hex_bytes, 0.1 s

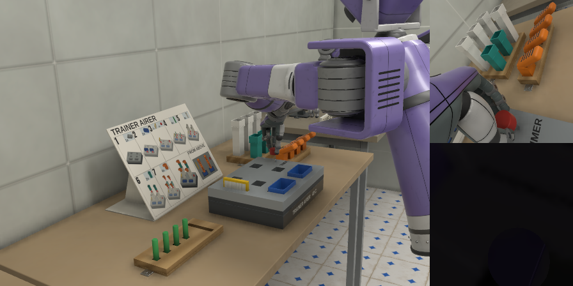R 347 321 1496, 0 100 0, -60 0 -80, 62, tips 15 8 125, 24 85 126, 6 85 126, -10 40 66. L 185 430 1430, -1 100 0, 22 0 -98, 24, tips 15 -26 124, 24 -65 125, 6 -66 125, -10 -42 56. Base. Camera 563, -1 27 96, 100 4 0

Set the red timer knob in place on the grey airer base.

8008008008008008005898008008008008008008008008008008008007FF80180F800800800E6A800800800800800800800800800800800800800800800
